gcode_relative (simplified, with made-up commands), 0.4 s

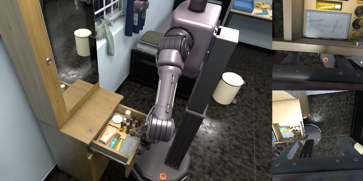R 391 -209 1242, 0 0 -100, 0 -100 0, 110. L 117 289 655, 19 0 -98, 0 -100 0, 92. Base. Camera -34 886 1730, 25 -69 -68, -91 -41 8

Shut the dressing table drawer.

T1 G91 G1 X-0.2 Y-0.1 Z0.0
T2 G91 G1 X76.8 Y-0.5 Z-1.5 A0.0 B-3.6 C0.1 S92.4
M100 (base) -0.2 0.0 0.0
